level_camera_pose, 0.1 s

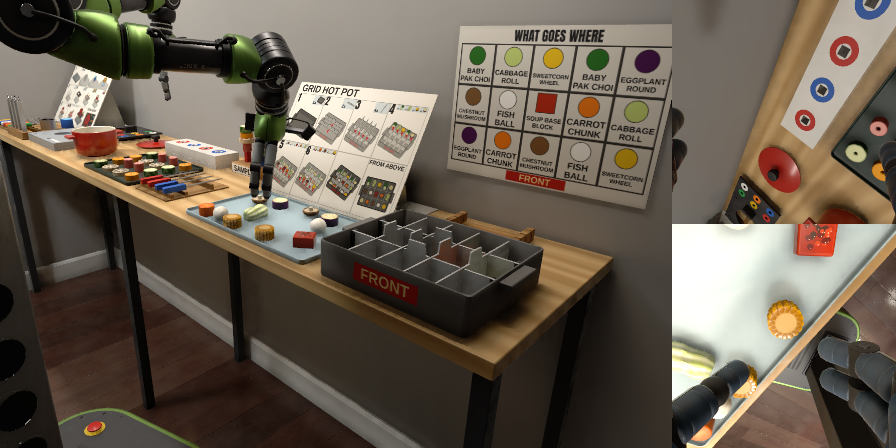R -134 264 919, -13 99 -9, 0 -10 -100, 47, tips 0 -33 146, 12 31 147, -12 32 146. L -462 117 1550, 17 84 52, -36 54 -76, 126, tips 0 75 145, 12 -74 147, -12 -74 147. Base. Camera 369, 0 35 94, 100 -1 0
R466566480487599491500490400047t500500500i500500500m500500500 L384529638517584552464554424126t500500500i500500500m500500500 B500500500

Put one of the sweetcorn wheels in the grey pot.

R458569485490599493505494400047t500499500 L384529637
